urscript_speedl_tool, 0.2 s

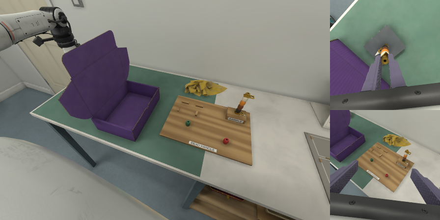R 298 128 135, -21 63 74, 98 9 19, 128. L -390 390 567, 0 100 0, -58 0 81, 16. Base. Head 27 47. Camera 556, 0 73 68, 100 0 0

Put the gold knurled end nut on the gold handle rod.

speedl(in_tool([0.000, 0.000, 0.000, 0.00, 0.00, 0.00]), a=5) # right
rq_move(0) # right
speedl(in_tool([0.002, 0.002, 0.000, 0.00, 0.00, 1.93]), a=5) # left
rq_move(254) # left
set_base([0.000, 0.000, 0.00])
set_head([0.00, 0.00])
